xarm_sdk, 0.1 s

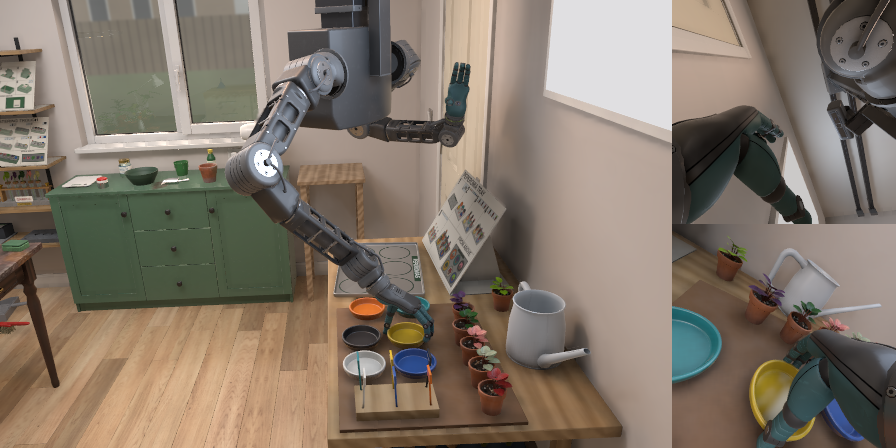R 349 -302 935, 8 2 -100, 96 25 8, 94, tips 15 -11 123, 21 98 125, 4 99 125, -13 97 121. L 235 227 1481, 34 -84 42, -1 -45 -89, 96, tips 15 12 123, 21 -106 124, 4 -106 125, -13 -107 122. Base. Camera 893 -1374 1688, -54 77 -36, 83 56 -4
right.set_servo_cartesian([348.9, -301.8, 934.6, 175.2, 0.1, 104.8])
right.set_gripper_position(835)
right.move_thumb(15.0, -10.9, 123.3)
right.move_index(21.3, 98.0, 124.9)
right.move_middle(3.7, 98.7, 125.3)
right.move_ring(-12.7, 96.8, 121.4)
left.set_servo_cartesian([234.5, 226.7, 1481.3, -64.8, -9.4, -162.0])
left.set_gripper_position(850)
left.move_thumb(15.1, 12.0, 123.1)
left.move_index(21.1, -105.7, 124.2)
left.move_middle(4.0, -106.2, 125.3)
left.move_ring(-12.5, -106.9, 121.5)
base.move(0.0, 0.0, 0.0)

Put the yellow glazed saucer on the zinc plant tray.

right.set_servo_cartesian([341.7, -294.5, 956.8, 175.1, 0.1, 105.8])
right.set_gripper_position(702)
right.move_thumb(15.0, 3.5, 126.5)
right.move_index(21.0, 89.1, 126.1)
right.move_middle(3.9, 91.8, 125.5)
right.move_ring(-12.4, 95.9, 121.7)
left.set_servo_cartesian([234.5, 226.6, 1481.4, -64.8, -9.4, -162.0])
base.move(0.1, -0.1, 0.0)
